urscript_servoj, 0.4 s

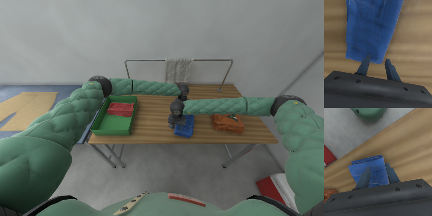R joints 71 41 -98 121 -113 86 -80, 577 -111 64, -3 -10 -100, 29 95 -10, 42. L joints 78 12 -101 87 -98 71 -121, 741 -166 63, -3 -10 -99, 29 95 -10, 42. Torso joints 771. Base. Head 0 46. Camera 146 -3 730, 69 0 -73, 0 -100 0
servoj([1.2393, 0.7174, -1.7081, 2.1114, -1.9679, 1.5022, -1.4031]) # right
rq_move(158) # right
servoj([1.3666, 0.2097, -1.7618, 1.5143, -1.7169, 1.2405, -2.1043]) # left
rq_move(158) # left
set_torso([0.771])
set_base([0.000, 0.000, 0.0000])
set_head([-0.0002, 0.8026])

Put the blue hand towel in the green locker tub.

servoj([1.2388, 0.7179, -1.7081, 2.1054, -1.9697, 1.4993, -1.4091]) # right
servoj([1.3632, 0.2138, -1.7618, 1.5125, -1.7204, 1.2332, -2.1029]) # left
set_base([0.000, 0.000, 0.0004])
